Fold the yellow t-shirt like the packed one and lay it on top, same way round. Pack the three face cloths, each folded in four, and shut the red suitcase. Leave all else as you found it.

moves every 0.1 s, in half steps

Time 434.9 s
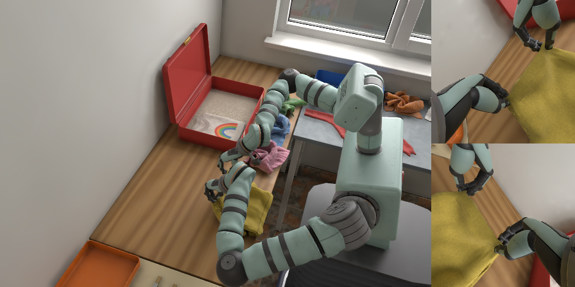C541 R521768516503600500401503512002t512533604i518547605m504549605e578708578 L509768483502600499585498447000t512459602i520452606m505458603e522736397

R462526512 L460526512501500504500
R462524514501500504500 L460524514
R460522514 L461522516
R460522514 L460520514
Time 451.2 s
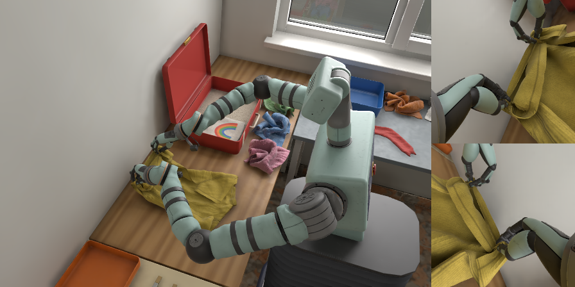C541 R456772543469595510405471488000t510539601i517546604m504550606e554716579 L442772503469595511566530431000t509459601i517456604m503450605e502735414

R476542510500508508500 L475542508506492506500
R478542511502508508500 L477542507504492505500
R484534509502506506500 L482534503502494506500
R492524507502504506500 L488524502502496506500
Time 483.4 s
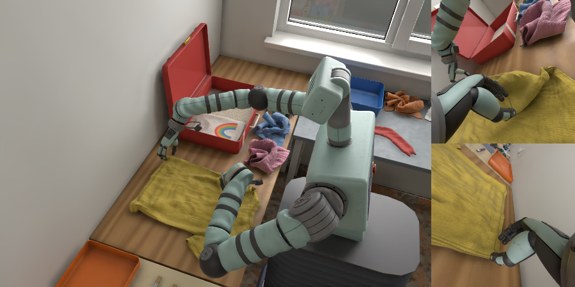C541 R465782550500600500430500428028t513519604i518560605m503560605e552724572 L522781504500600500537500407026t513480605i518441606m504442605e511750412

R503494497
hold
hold
hold
R506504498 L502502499
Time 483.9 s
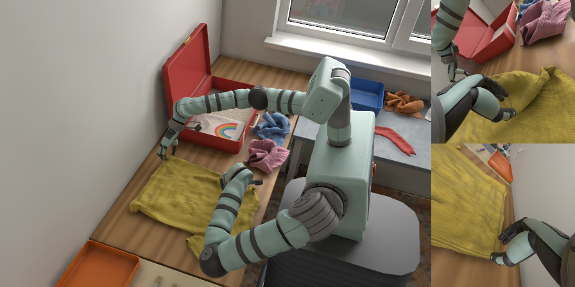C541 R466782550500600500430500428028t513519604i518560605m503560605e552724572 L522781504500600500537500407026t513480605i518441606m504442605e511750412

R506510498 L501510498
R506514498 L503512497
R508514498 L503510497
R508512500 L502512499
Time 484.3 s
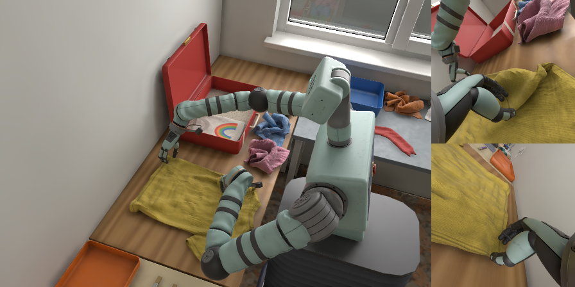C541 R466786549500600500430500428028t513519604i518560605m503560605e552726572 L523784504500600500537500407026t513480605i518441606m504442605e512752411

R506510500 L501512498
R504506499
hold
L502498499
hold
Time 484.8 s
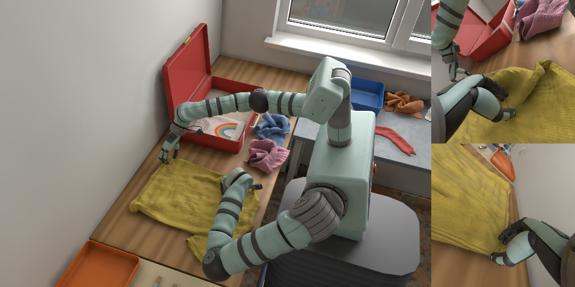C541 R467787550500600500430500428028t513519604i518560605m503559605e552727572 L523786504500600500537500407026t513480605i518441606m504442605e513753411

Rt500502500i500498500m500498500 Lt500498500i500502500
R503500497t500505499m500499500 Lt500494499i500504499m500502499
R501500496t501513497i500493499m500496499 Lt501489498i500508498m500504499
R500500494t502523493i500486496m500493498 Lt501483495i500511497m500506498
R500500494t503528489i499482494m500491497 Lt502479492i499514495m500508497
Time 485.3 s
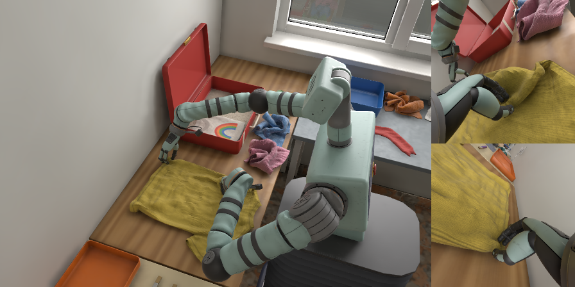C541 R466787549500600500430500428012t513530602i518553604m503555604e552727571 L523786504500600500537500407011t513470603i518449604m504445604e513753411

R498498494t503522490i499485494m501491497 Lt502480491i499514495m500508497
R498496494i500488495m501493498 Lt502484493i499511496m500507498
R499496496t502516492i500487495 Lt502484492i500512495
R499498496t502516492i500486495m500496500 Lt503482491i500514494m500506498
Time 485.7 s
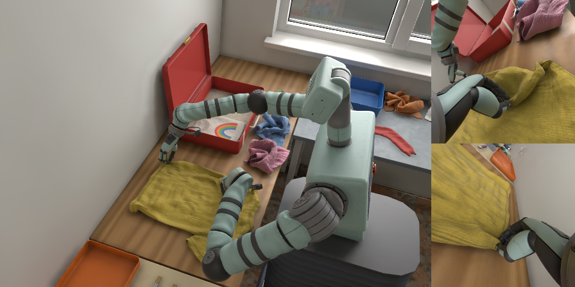C541 R465787548500600500430500428000t514537600i518549603m504548602e551727570 L523786504500600500537500407000t513464601i517452603m503450603e513753411

R498498494t502518491i499485494m500495499 Lt503481491i500515494m500507498
R498496492i499484494 Lt502481490i499516493
R498498492t502519490i499483493m500495498 Lt502479490i499517493m501508498
Rt502520490m500495498 Lt502479489
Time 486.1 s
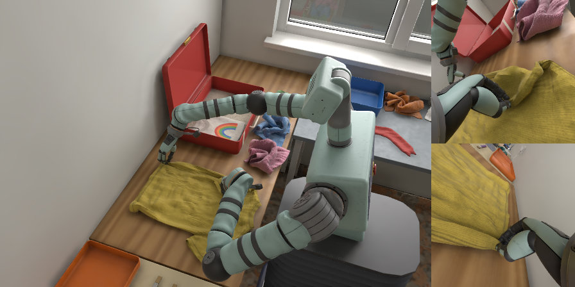C541 R464787547500600500430500428000t513537601i515549604m504546602e550727568 L523786504500600500537500407000t513464601i515452604m503453603e513753411

R501498498 Lt503480490
Lt504478488i503518492m500507497
Rt504521489i502482492m500494498 Li503519492
Lt504477488
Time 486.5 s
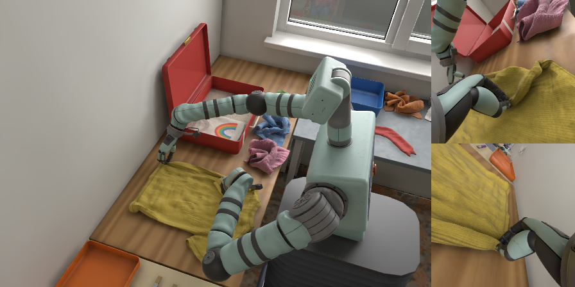C541 R464787547500600500430500428000t513538601i516549604m504546603e550727568 L523786504500600500537500407000t513464602i514452604m503455603e513753411

hold
Rt503521489i495484493m500493498 Lt503476487i501520491m501506497
hold
Rt503521488m501493497 Lt503476487
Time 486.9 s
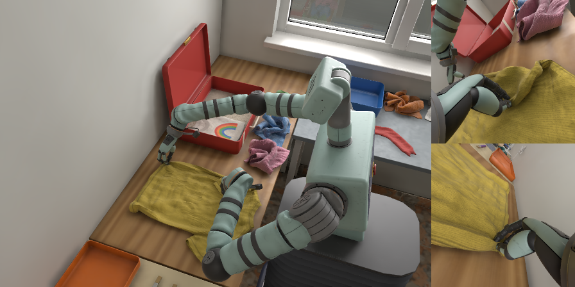C541 R464787547500600500430500428000t513539601i523545604m503545603e550727568 L523786504500600500537500407000t515464602i518452605m503457602e513753411

Rt503522488i493485493m501492497 Lt502476487i498521490m501505498
hold
Lt502475486
Rt504523487i494484492 Lt502475486m500505498
R504498499m501491496 L500496500
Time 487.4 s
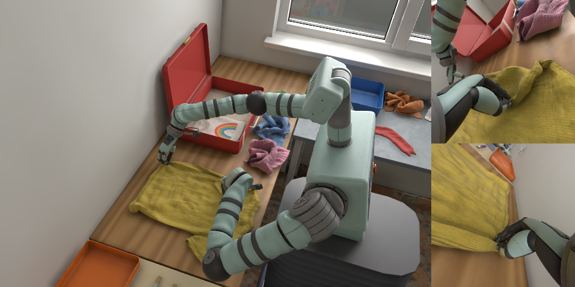C541 R464787547500600500430500428000t512539602i521545605m503545604e550727568 L523786504500600500537500407000t515464603i518452605m504458603e513753411

R503494497i495483492 L501488498502500499500
R501486498502500499500i496482491 L500478494i498522490
R500476494506500498500e491480499 L500470487506500498500t502474486
R499470490506502498500t504524486i498481490e491474497 L500466481508500498500i498522489
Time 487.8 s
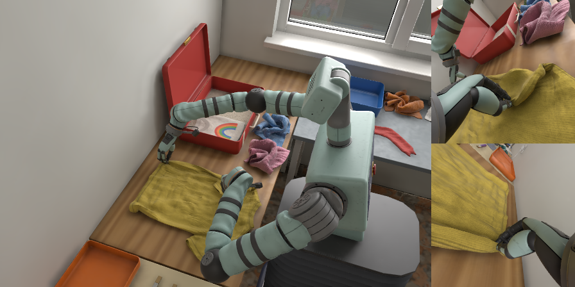C541 R463784546501600502430503429000t512539602i518546605m505546605e549725569 L522781502501600503537503407000t515464603i518453606m504459603e512751409

R497468484506502498500 L499466477508500498500t502473485m500505497
R497470482508500498500 L497470476510500497500i498523489m500506497
R495474478510502497500 L495476470511500496500
R492472475511504496500 L494480466513500496500
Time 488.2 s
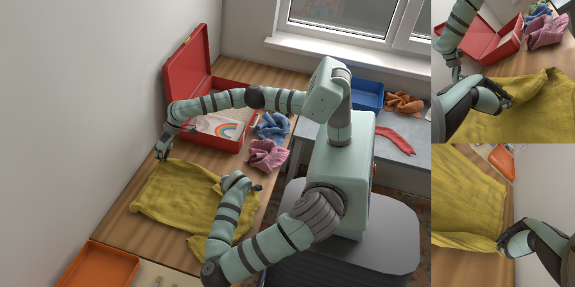C541 R462778542503600509429508430000t512539602i518546605m505546605e547720568 L521775496504599511537509408000t515464603i518453606m503460602e512749400

R493476471513506496500 L495484462513500496500
R492480467514506498500 L494488460513500494500t502472484i498523488
R489490466514506498500 L492496461513500494500
R489500464515508495500 L491506463513500496500
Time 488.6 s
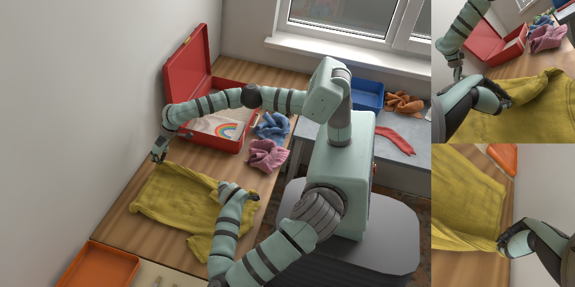C541 R459776535507598519426518435000t512539602i518546605m505546605e543715562 L519774488508597522538517409000t514464603i518453606m503460602e516746386

R489508464516510497500 L491514465513500496500
R489512466516510499500 L494520466513500496500
R493518471516508497500 L496524474513500496500
R497522476516508497500 L496528480511500496500
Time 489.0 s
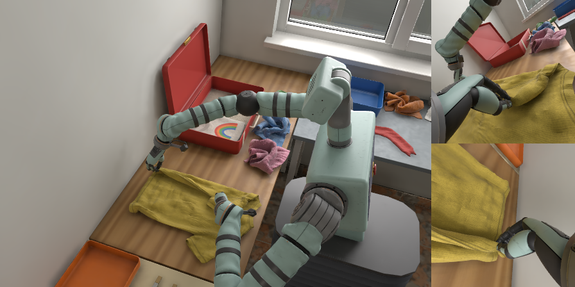C541 R457780529511595530422527443000t512539602i518546605m505546605e538715551 L518779482511594532538525411000t514464603i518453606m503460602e523746374

R500524485512506498500 L498524488509500495500
R500518492508504500500 L500518494508500498500
R503508497506504500500
R504500501 L502500499
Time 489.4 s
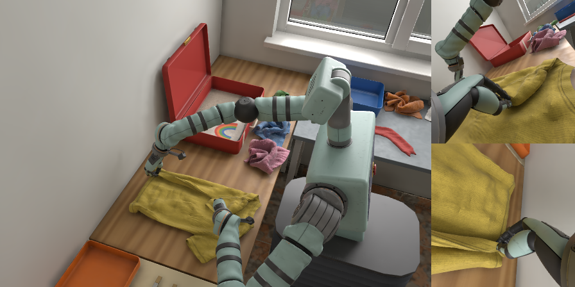C541 R456783527513593536421531448000t512539602i518546605m505546605e537717543 L517782480512593536538529412000t514464603i518453606m503460602e527746371

hold
hold
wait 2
L503498503
R507496502
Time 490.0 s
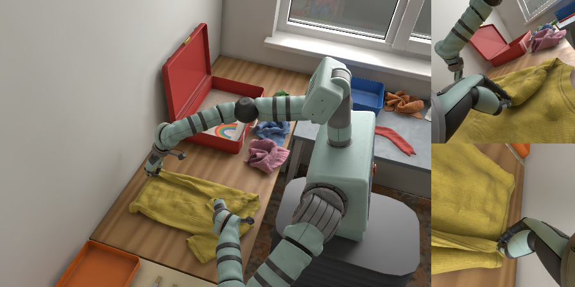C541 R456783527513593536421531448000t512539602i518546605m505546605e537717543 L517783480512593536539529412000t514464603i518453606m503460602e527746371

L503496503
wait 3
Rt504521488i499483491 Lt502475487i498521490m501504498
Rt502511496i499490496m499495498 Lt500486494i499513494m501500500
R504496499t501496501i500500499m499502500 L502498499t499501500i500502498m500493502
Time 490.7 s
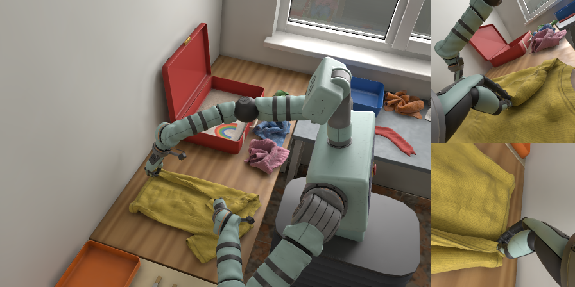C541 R456783527513593536421531448000t512539602i517546605m504546605e537717544 L517782481512593536539529412000t515464604i518453606m503460603e527747371

Rt501490502i500504500m499504500 L501496498t498507501i499498499m500491502
R503494497t501486502i500506500m500507500 L501496496t498509501i500497499m500490502
R503494495t502487502i500506501m500505501 L501496496t498511501i500495500m500491502
R502492493498500501500t501492501i500505501m500505501 L500494494498500501500t499507500i500495500
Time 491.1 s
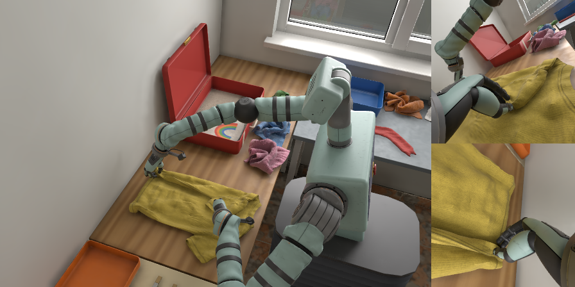C541 R456783526513593536421531448012t513527604i518551605m504551605e536717542 L517782480512593536539529412009t513472604i518450605m504449605e527746370

R502488493494500502500t500497500i500503500 L500492494496500501500i500496500m500496500
R503482491491500505500t500497500i500504500m500505500 L500486492492500502500t500504500i500495500m500496499
R505476488489500505500 L498476488490500503500
R506470486487498504500t500496500i500504500m500504500 L495472485489500504500t500504500i500495500m500496500
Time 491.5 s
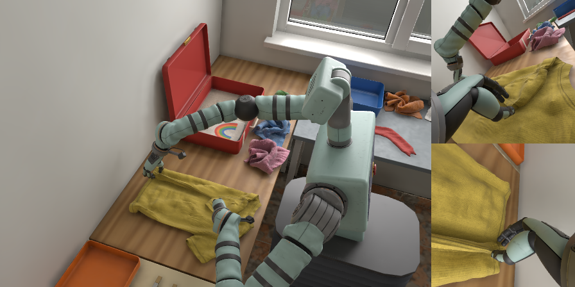C541 R455780524511595530420526446020t513523605i518556605m504556605e537716545 L516780477511594531538525411020t513477604i518444605m503444605e525742369

R509468487487498504500 L493472483487502504500t500503500
R517468488487498504500 L480472481487504506500
R531468486489494504500i500501500e513480548 L463472476489508505500
R549468483488492502500 L443472471489510505500t500501500m500499500
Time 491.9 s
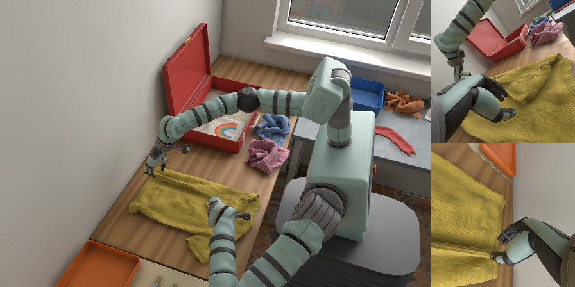C541 R459774520507597521421518442025t513520604i518558605m504558606e539712555 L511774472508597522534518408025t512480604i518441605m503442605e520732368

R563466481488494502500 L424470471489510505500
R573468478488494502500 L413472475489508505500t500501500
R578472474488492502500 L408474478488508508500e479468513
R577478472488492502500 L410478486488510508500i500499500
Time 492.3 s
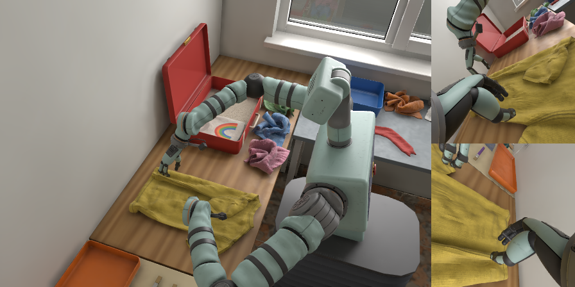C541 R473768514503599513424511436026t513520604i518558605m504558606e546707569 L492769466505599513527511404027t512480604i518441605m503441605e515719368

R574484475487492500500 L418484498489510505500
R566490471489492499500 L426492510491508505500t500501500m500499500
R558496463494492500500 L433496521493506504500
R552500451494490500500 L437500526495506504500
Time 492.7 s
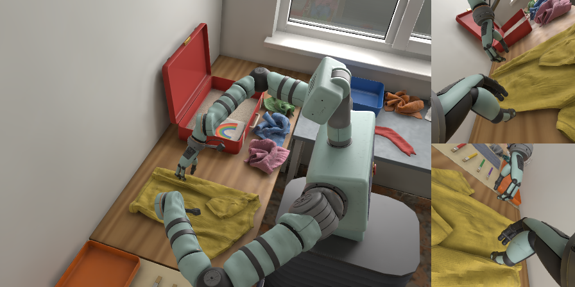C541 R487766507502600506428506431026t513520604i518558605m504558606e550706576 L474767467503600506520505402028t512481604i518440605m503440605e509719376

R546502438496490499500 L435504528497506503500
R540502427496490501500e479504473 L436506530497506503500
R537504417496490501500 L436508530497506503500
R534504414496492499500t500501500i500499500 L440510529495506504500
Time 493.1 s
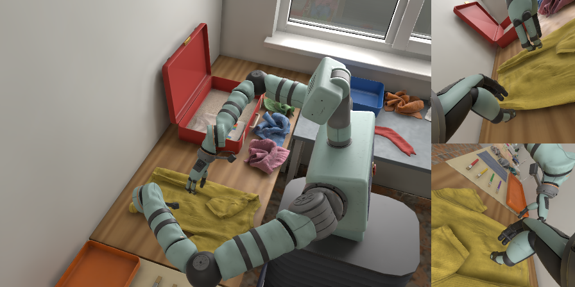C541 R496767491501600503433503426026t513520604i518558605m504558606e546707570 L459769474502600504515503401028t512481604i518440605m503440605e502723390

R528506414496492501500 L446510527495506504500
R524506413496490501500 L451508525497504503500
R520508416496490501500 L461508522497504503500
R518510421496492501500 L469508520497504503500
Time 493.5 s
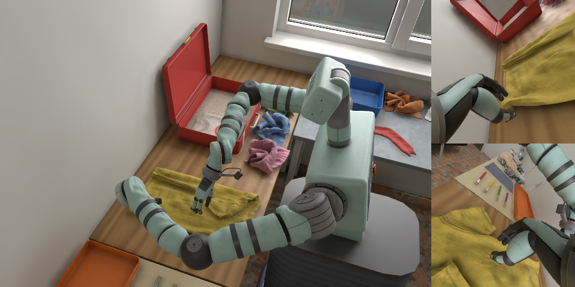C541 R501769472500600501438501421024t513521604i518558605m504558606e540711558 L448772479501600501510500401028t512481604i518440605m503440605e499724404

R515514426498492501500 L475510520
R513518427498492501500 L479510519
R508522424498492501500 L482508518
R504528425500492500500 L484508517
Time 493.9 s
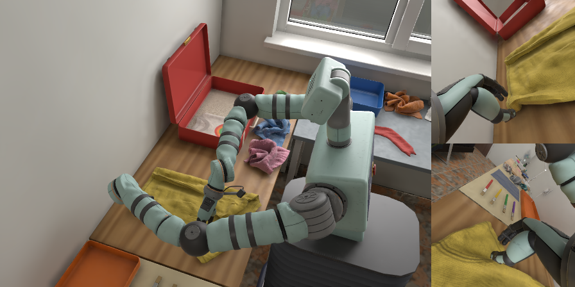C541 R503774455501600500443500418024t513521604i518557605m504558606e536716544 L442774483501600500509500400028t512481604i518440605m503440605e498725414

R502530424501492502500 L488508516
R500528433499494502500 L494508514
R499522450498496501500 L499506509
R499512471 L502502506
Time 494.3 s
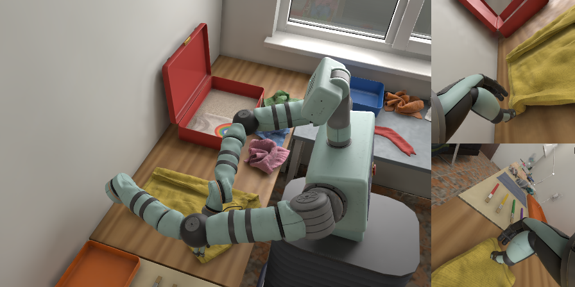C541 R503781440501600501447501415024t513521604i518557605m504558606e536721529 L439777486501600500510500400028t512481604i518440605m503440605e498725420

R501502489
hold
hold
hold
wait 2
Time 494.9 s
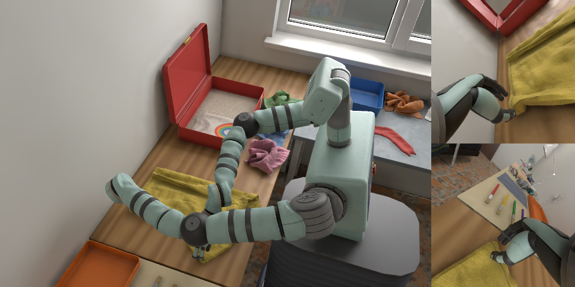C541 R502781439500600500447500415024t513521604i518557605m504558606e536721527 L439777486500600500510500400028t512481604i518440605m503440605e498725420

R500498500 L506494500
hold
hold
L504496499
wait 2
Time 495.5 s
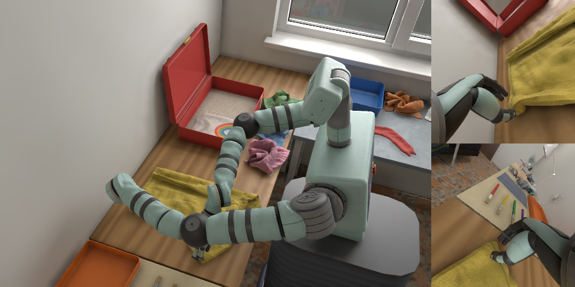C541 R502781439500600500447500415024t513521604i518557605m504558606e536722527 L439777486500600500510500400028t512481604i518440605m503440605e498725420

R502500501 L504502499
R504504501 L506510498500502500500t500499500i500501500m500501500
R504510501 L507518496500504500500t501496500
R504512501 L507522496501504502500t500498500m500502500
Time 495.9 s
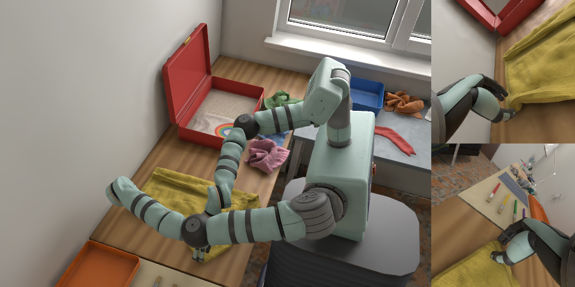C541 R502784439501600500447500415024t513521604i518557605m504558606e536723527 L440781485500600500508500400026t513479604i518441605m503441605e498727420

R506514500 L507526496501504502500t501497500i500501500
R506512498 L506524494500504500500t501491498i500506499m500504499
R504510499 L507518496500504500500t500501500i500500501m500501500
R504506501 L506512498t500495499i500503500m500502500
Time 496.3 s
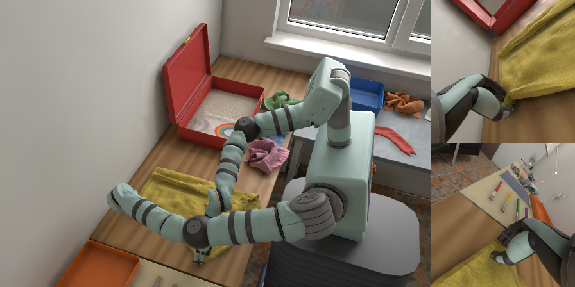C541 R503787438500600500447500415024t513521604i518557605m504558606e537725526 L440786484500600501505501400019t513475604i518443605m503443605e499730422

L504504499t499504501i500499501m500500501
L504500499
Ri500501500 Lt500503501
Rt501499500
Rt501501500i500498500m500497500 Li500501500
R503500503t501506499i500496499m500497499 Lt500495499i500503499m500502499
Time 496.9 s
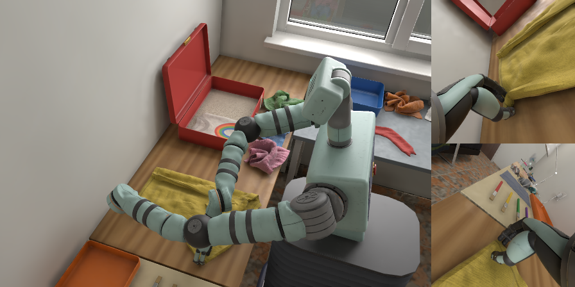C541 R503787438500600500447500415023t512522604i518557605m504558606e537725526 L440787484500600501505501400021t513478605i518444605m503444605e499730422

R504500505t502514497i500491498m500495498 L504500501t500497500i500502500m500502500
R506500505t503523492i499485495m500492497 L502500501t500495499i500503499
R506500505t503526489i499483494m500491497 L502500501t501487496i500508498m500504499
R504498507t502521490i499486494m500492497 Lt503476490i499516494m500508497
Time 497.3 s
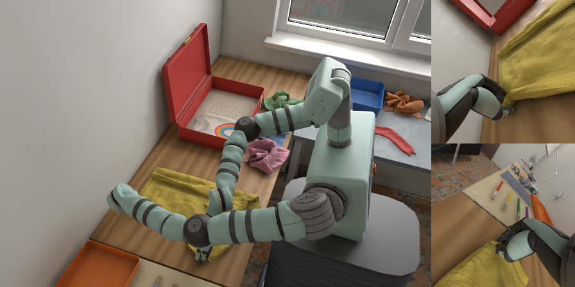C541 R504787439500600500447500415001t514536601i517548603m504550603e537725527 L440787485500600501505501400012t513472603i518448604m503447605e499730423

R504496507m500494498 L504498501t503473487i499518493m500509496
R506496506t503518491i500485494m500495498 Lt503481490i499514494m500508497
R506498506t503518491i501484494m501494499 L503496503
R506498506t503519490i502483493m501494498 Lt503481491i500516494
